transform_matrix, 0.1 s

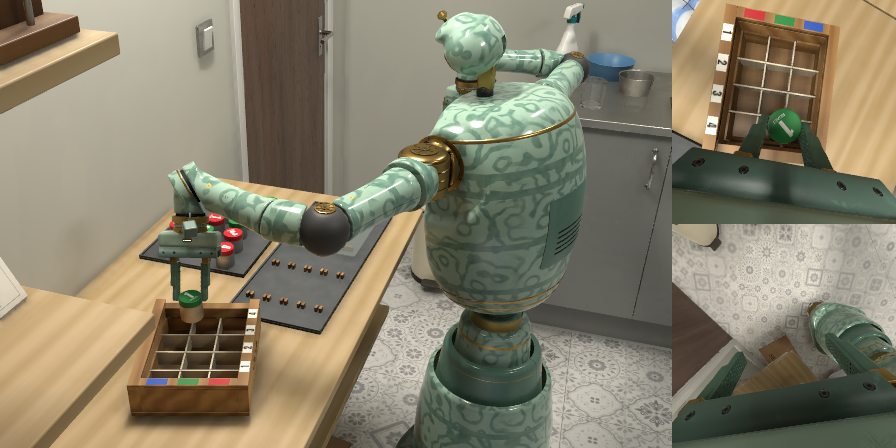R 341 -353 990, 0 0 -100, -100 8 0, 110. L 311 683 979, -26 33 -91, 81 59 -2, 43. Base. Camera -695 1463 1820, 56 -68 -48, -77 -64 1
right matrix: -0.078 -0.997 0.003 0.341 -0.997 0.078 0.001 -0.353 -0.001 -0.002 -1.000 0.990; gripper: 0.110
left matrix: -0.530 0.807 -0.262 0.311 0.737 0.591 0.328 0.683 0.420 -0.019 -0.908 0.979; gripper: 0.043
base: 0.000 0.000 0.000

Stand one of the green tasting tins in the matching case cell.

left matrix: -0.660 0.680 -0.318 0.283 0.622 0.733 0.277 0.707 0.421 -0.015 -0.907 0.979; gripper: 0.033
